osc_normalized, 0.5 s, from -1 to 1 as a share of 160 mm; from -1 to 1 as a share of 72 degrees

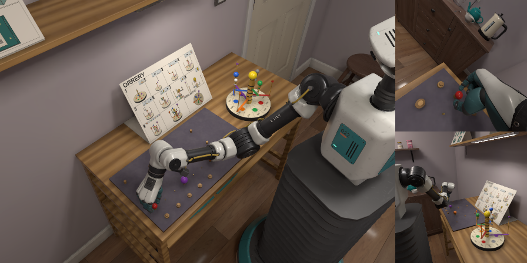R 583 -315 838, 0 0 -100, 87 50 0, 15, tips 15 26 124, 16 68 125, 6 43 74, -10 40 66, -22 39 59. Base. Camera 756 260 1902, -35 -56 -75, -85 53 0

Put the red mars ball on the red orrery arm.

[0.000, 0.000, 0.000, 0.000, 0.000, 0.000, 0.87, 0.001, 0.021, -0.006, 0.001, -0.038, -0.005, 0.000, 0.000, 0.000, 0.000, 0.000, 0.000, 0.000, 0.000, 0.000, 0.000, 0.000, 0.000]
